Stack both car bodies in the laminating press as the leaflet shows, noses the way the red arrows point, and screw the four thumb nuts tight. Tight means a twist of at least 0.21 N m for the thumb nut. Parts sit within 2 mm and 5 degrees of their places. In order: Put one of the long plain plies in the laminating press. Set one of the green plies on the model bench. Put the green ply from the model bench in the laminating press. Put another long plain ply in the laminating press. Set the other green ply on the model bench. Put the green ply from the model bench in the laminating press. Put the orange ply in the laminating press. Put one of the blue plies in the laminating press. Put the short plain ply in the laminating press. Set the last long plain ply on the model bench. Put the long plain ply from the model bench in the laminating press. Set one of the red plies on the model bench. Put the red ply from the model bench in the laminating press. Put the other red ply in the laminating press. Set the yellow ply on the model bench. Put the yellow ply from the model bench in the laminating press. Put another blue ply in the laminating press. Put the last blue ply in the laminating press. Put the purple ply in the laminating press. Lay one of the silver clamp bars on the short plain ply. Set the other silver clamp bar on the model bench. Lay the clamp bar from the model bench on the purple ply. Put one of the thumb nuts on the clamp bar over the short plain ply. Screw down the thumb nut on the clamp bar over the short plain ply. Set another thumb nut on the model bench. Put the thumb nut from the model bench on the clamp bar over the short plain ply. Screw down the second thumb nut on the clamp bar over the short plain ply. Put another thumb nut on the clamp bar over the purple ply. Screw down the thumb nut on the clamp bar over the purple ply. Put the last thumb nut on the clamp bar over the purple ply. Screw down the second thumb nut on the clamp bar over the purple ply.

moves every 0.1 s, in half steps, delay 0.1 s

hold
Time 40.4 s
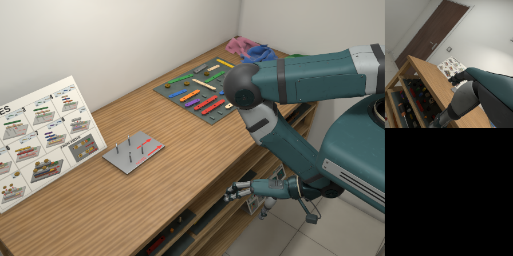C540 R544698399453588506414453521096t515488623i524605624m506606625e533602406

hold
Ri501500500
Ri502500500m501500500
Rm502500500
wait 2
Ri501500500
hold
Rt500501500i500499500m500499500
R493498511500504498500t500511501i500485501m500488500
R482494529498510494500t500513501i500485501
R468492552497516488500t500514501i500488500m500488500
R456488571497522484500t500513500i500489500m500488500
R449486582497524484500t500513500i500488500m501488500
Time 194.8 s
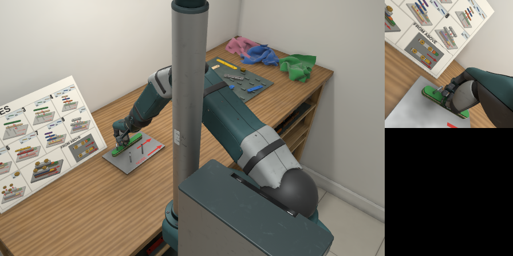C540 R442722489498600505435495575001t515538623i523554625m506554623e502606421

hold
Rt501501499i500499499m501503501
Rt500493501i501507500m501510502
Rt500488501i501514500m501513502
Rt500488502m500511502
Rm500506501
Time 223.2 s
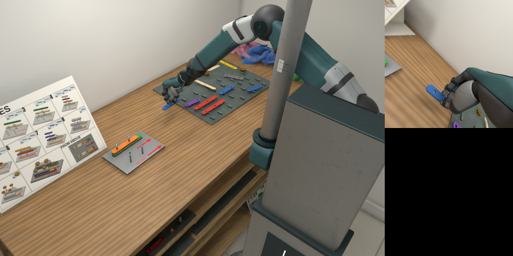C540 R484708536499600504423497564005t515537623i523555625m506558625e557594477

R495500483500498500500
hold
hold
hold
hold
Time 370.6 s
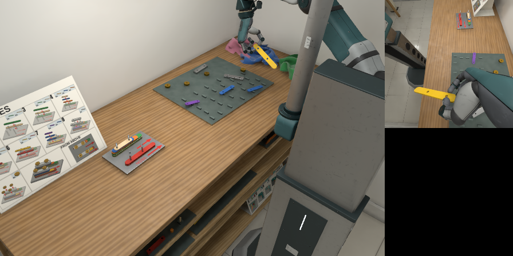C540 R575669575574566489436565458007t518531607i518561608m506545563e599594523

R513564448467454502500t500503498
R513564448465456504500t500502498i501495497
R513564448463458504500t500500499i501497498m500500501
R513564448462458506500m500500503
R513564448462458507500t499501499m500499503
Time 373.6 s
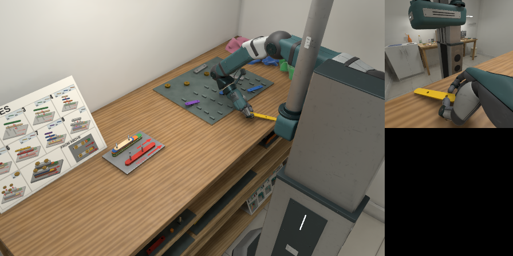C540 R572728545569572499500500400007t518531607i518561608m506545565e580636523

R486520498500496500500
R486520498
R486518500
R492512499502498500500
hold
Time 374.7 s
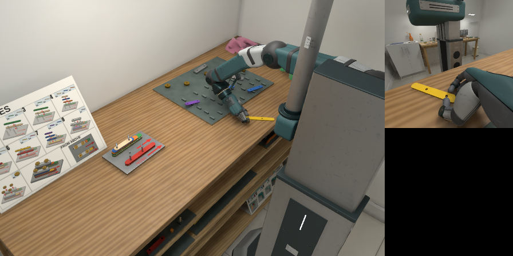C540 R569732545569572501502500400008t518530606i518561607m506545566e578642522

Rt499494501i499508500m500500502
Rt499496500m500499505
Rm500499505
Rm500499505
Rm500500503
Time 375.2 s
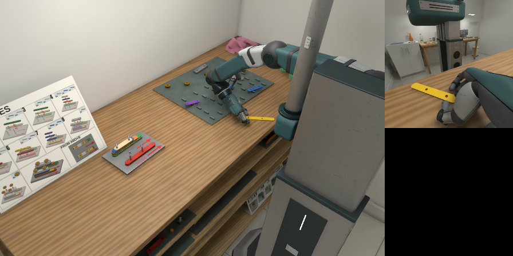C540 R569733545569572501502500400017t517524607i517569608m506543571e578642522

hold
R500488500
R500468500
R500446500
R502430500
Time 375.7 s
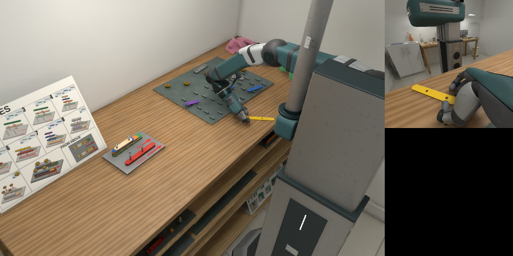C540 R569730545569572501502500400017t517524607i517569608m506544574e578639522

R502428500498500500500
R502436502
R500456500
R500478500
hold
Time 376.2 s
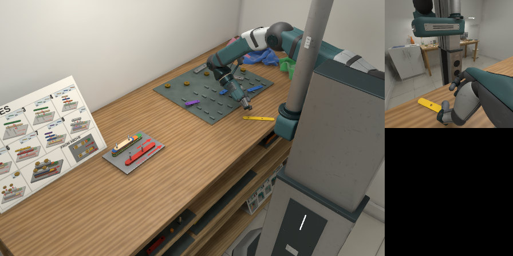C540 R569713545569572501502500400017t517524607i517569608m506544574e579624521

hold
hold
Rt500500501i499502502m500500501
Rt501495508i499509511m500501512
Rt501482516i501522517m499510532
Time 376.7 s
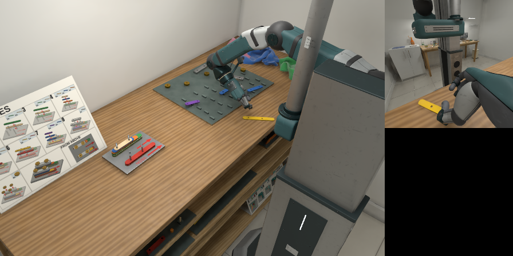C540 R569713545569572501502499400020t517523609i516573612m506543577e579624521

Rt501472515i503530513m499538546
Rt498471507i505524504m501559536
Rt499482501i504510500m501551517
Rt498493499i505504499m501525502
Rt498497499m501509499
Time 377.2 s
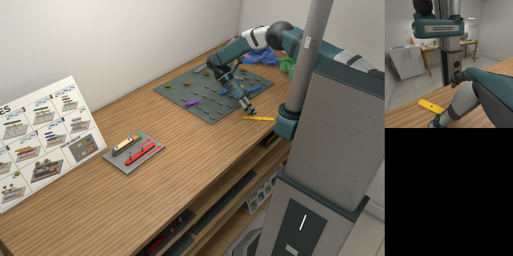C540 R569713545569572501502499400096t517490624i521604625m506601626e579624521

hold
hold
R508500510510508500500t500510501i500496500m500493500
R519500520518518499500t500517501i500490500m500487500
R529498530527526499500t500516501m500487500
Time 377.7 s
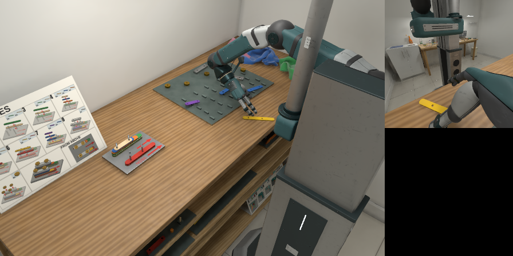C540 R570713546570572502498504400091t515494624i524599627m507601625e580623521

R536498537533532500500t500513500i500495498m500487500
R539496542537538498500t500514500i500493499m500488500
R541496544539542499500t500514500i500489500m500488500
R541496544537542498500t500512500i500488500m500488500
R539496543535542498500t500509500i500488500m500488500
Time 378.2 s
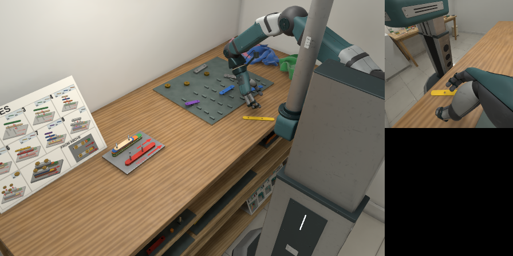C540 R580713556572570501467534412050t515517624i524584625m507581625e589613526

R539498543535544498500t500508500i500488500m500488500
R539498542535544500500t500508500i500488500m500489500
R539496542533544500500t500502500i500495500m500495500
R539496543533546500500t500503500i500494500m500497500
R539496544530546501500i500498500
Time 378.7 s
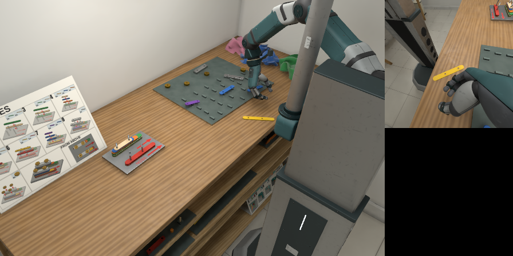C540 R592712568571570491436559450024t515527624i524568626m507565625e602602530

R541496542530546501500t500506498i500496499m500497499
R541496542530548501500t500501500i500498500m500499500
R541496544530548503500t500504499i500497499m500498499
R539496543528546503500t500499500i500501500m500500501
R539496542528546505500t500499500i500501500m500501500
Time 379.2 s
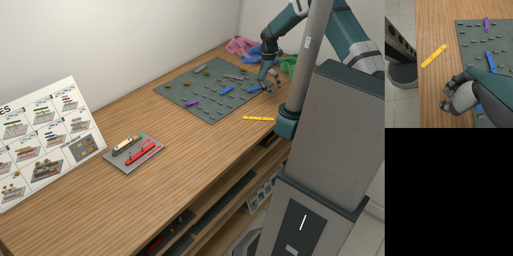C540 R603711579564574480424565498017t515532623i524563625m507563625e613595531

R541496542528548505500t500498501i500501501m500501501
R543496544527548507500
R543496542527548507500
R543496542527548509500
R543494542527548509500
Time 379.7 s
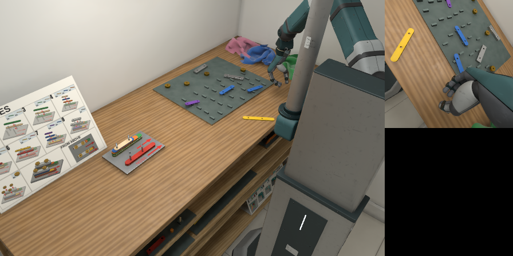C540 R613711590550583474431556546020t515530624i524564626m507564626e622590530

R543496542527548511500
R543496542528546511500
R546496541528546513500
R546496541528546515500
R547496543528546515500
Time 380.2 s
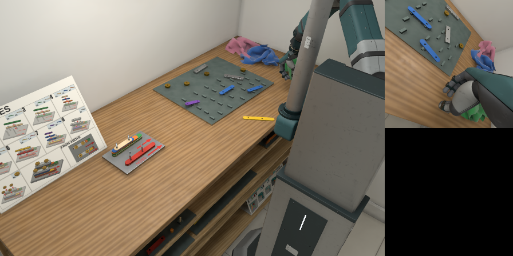C540 R623710599532592477453536580020t515530624i524564626m507564626e629588529

R548496541527546517500
R548496541529544517500
R546496539529542519500
R546498537527538519500
R537498531522532516500
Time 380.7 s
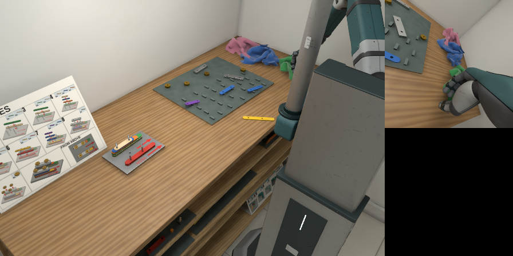C540 R634709611510599493486508599020t515530624i524564626m507564626e636587529

R530498524518524513500
R516498513511512506500
R508500503
hold
R502500500500500500500
R500500500
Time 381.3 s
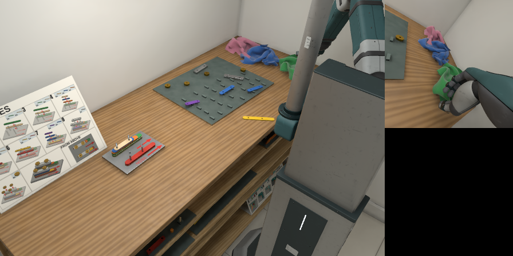C540 R639709615503600503500497600020t515530624i524564626m507564626e640588530

B495500500
B485500500
B474500500
B464500501
B455500501
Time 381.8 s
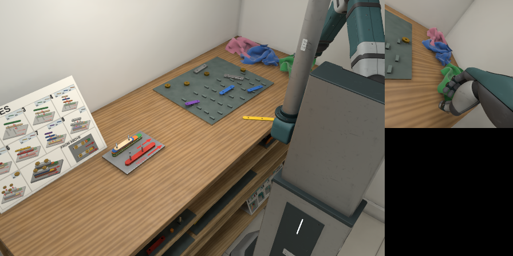C540 R633709608502600503500497600020t515530624i524564626m507564626e633588523

B447500501
B440500500
B435500501
B431500501
B430500501
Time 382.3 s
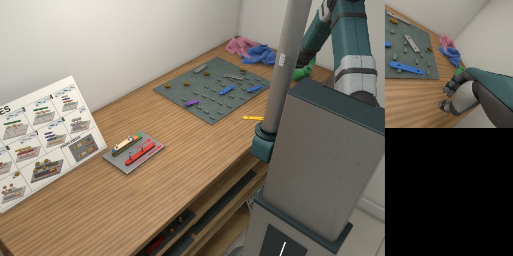C540 R611709584502600503500497600020t515530624i524564626m507564626e612588499

B429500500
B432500501
B435500501
B440500501
B447500500
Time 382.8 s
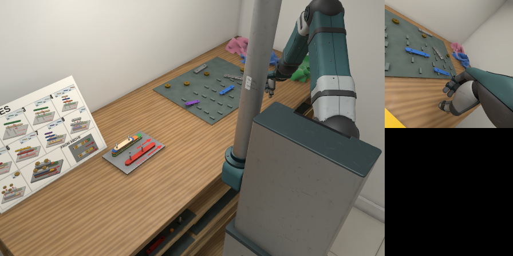C540 R590709560503600503500497600020t515530624i524564626m507564626e593588478

B455500500
B464500500
B474500501
B485500500
hold
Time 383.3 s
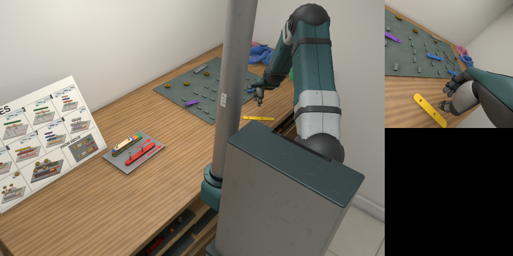C540 R576709545503600503499497600020t515530624i524564626m507564626e578588461

hold
hold
hold
hold
hold
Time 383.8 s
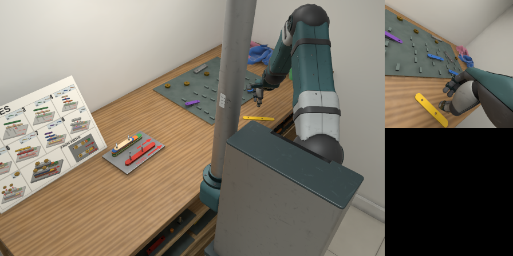C540 R576709545503600503500497600020t515530624i524564626m507564626e577588460

R502524498
R502550498500502502500
R502568498500504502500
R502570498
R501560496
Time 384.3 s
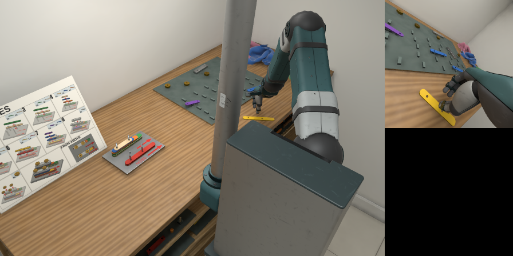C540 R577722545501600502501498600020t515530624i524564626m507564626e578596465

R500544498
R500524498
hold
hold
hold
hold
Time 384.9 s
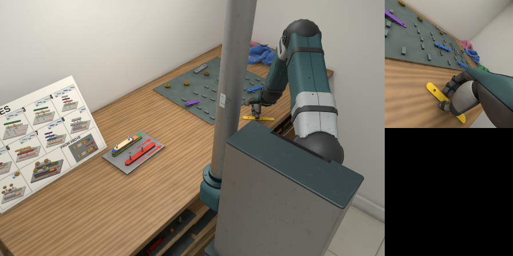C540 R577728545502600503501497600020t515530624i524564626m507564626e578601468

hold
R500502500
R500504500
R500506500
R500506500
R500506500
R500500500
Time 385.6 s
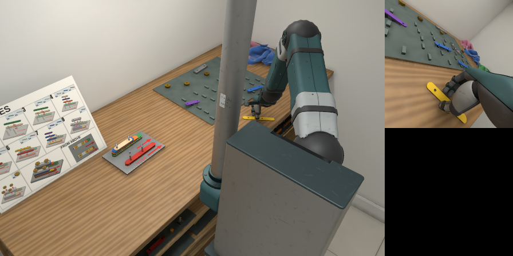C540 R577728545502600503501497600020t515529624i524564626m507564626e578602468

hold
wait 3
Rt500499500
Rt500505500i500494500m500494500
hold
Rt500505500i500493500m500494500
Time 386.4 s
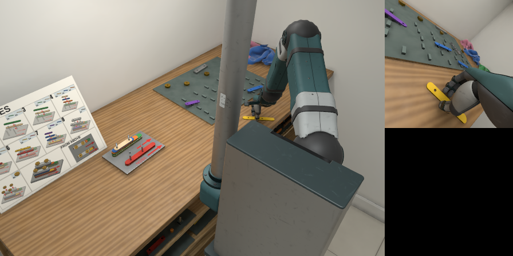C540 R577728545502600503501497600015t515531625i524562626m507561626e578602468

Rt500501499i500498499m500499499
Rt500505498i499497498m500497498
R500506498t501506498i499497498
Rt501508498i499496499m499496499
Rt501507499m499496499
Rt501507498i500496499m499495498
Rt501508498m500495498
R500508500t501509497i500496499m500494498
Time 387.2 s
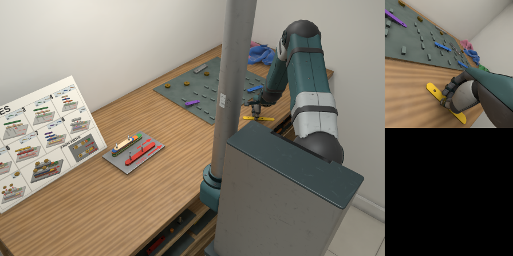C540 R577728545501600503501497600005t516536624i524556625m506558625e578602468

hold
R498506498
hold
R498508498
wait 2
R500492500
R498482498
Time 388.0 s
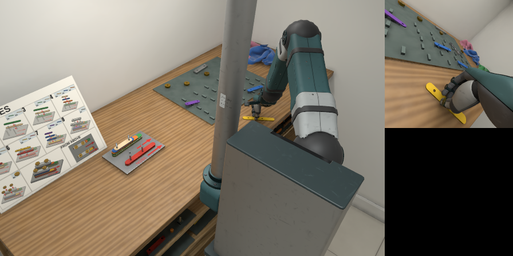C540 R577728545501600503501497600005t516536624i524556625m506558625e578602468

R498456500
R493438495500500502500
R470436484500496502500
R445450469500490500500
R422470457500484500500
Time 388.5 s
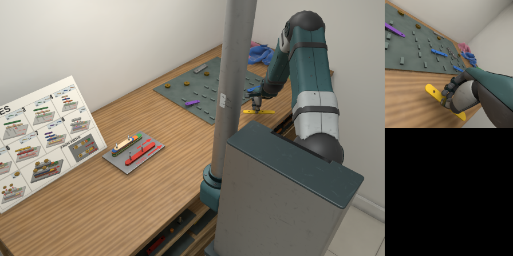C540 R573716542501600503499497600005t515537624i524555625m507558626e575590462

R410486449498482500500
R405494444498480500500
R402494445500480500500
R400496445498480502500
R400496445498480502500
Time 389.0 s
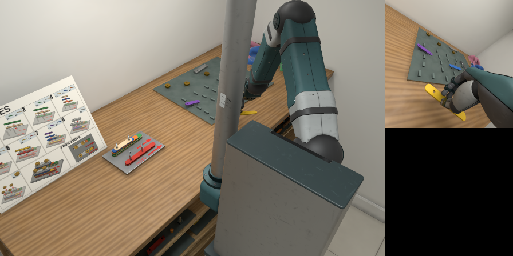C540 R549712530501600503482497598004t515537624i524555625m507558626e564584456

R401496443498478500500
R402494445500478500500
R400494445500478502500
R401494443500478502500
R401494443500478500500
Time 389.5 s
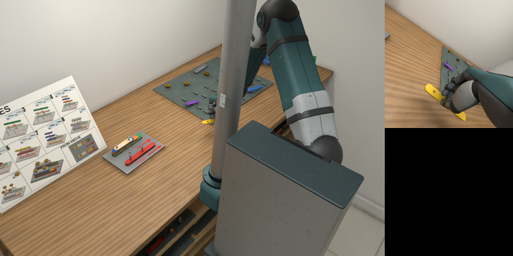C540 R524711516500600502463498593004t515537624i524555625m507558626e552581450

R401496443498476500500
R401496443498476500500
R401494443500478502500
R401494443500478502500
R401494443498478500500
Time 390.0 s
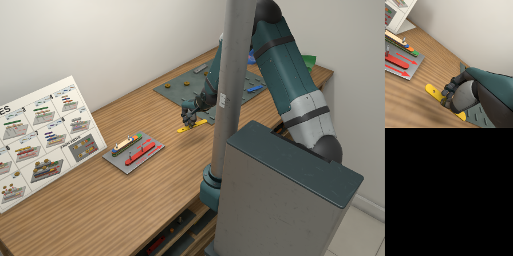C540 R499709502500600502445498583004t515537624i524555625m507558626e540580443

R401494443498478500500
R401494443500478502500
R401496441500478502500
R403494442500478500500
R405494444500480500500
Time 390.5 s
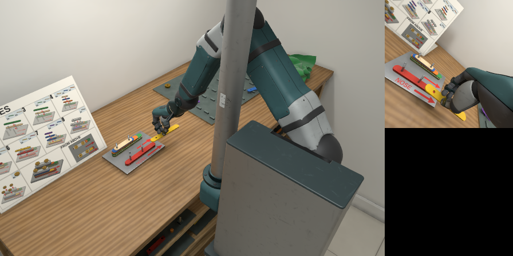C540 R473708489500600501429499571004t515537624i524555625m507558626e529582436

R412494447500482502500
R427496456500486502500
R445496466500490500500
R469498480500494500500
hold
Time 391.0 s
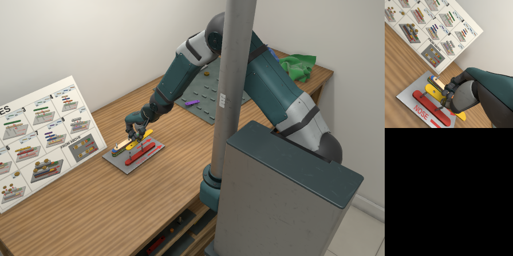C540 R456707479500600501421499561004t515537624i524555625m507558626e523584432

hold
hold
B495500500
B483500499
B468500499
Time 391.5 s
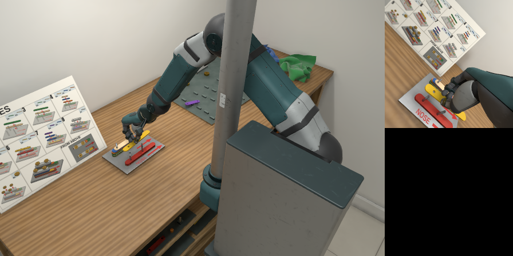C540 R454707478499600501420499560004t515537624i524555625m507558626e520584429

R497500495500500500500 B460500499
B462500499
B475500499
hold
R504498503
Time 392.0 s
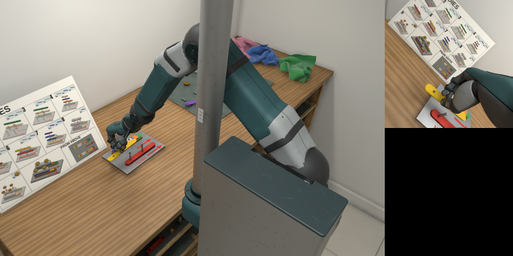C540 R443707465500600501420499561004t515537624i524555625m507558626e511584418

hold
hold
hold
hold
hold
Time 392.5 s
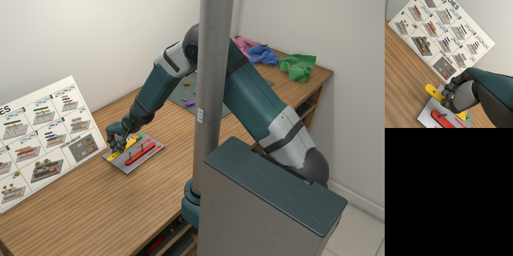C540 R443707466499600501420499561004t515537624i524555625m507558626e511584418

hold
hold
R512498514500502500500
R525498529502506500500
R537498541502508500500
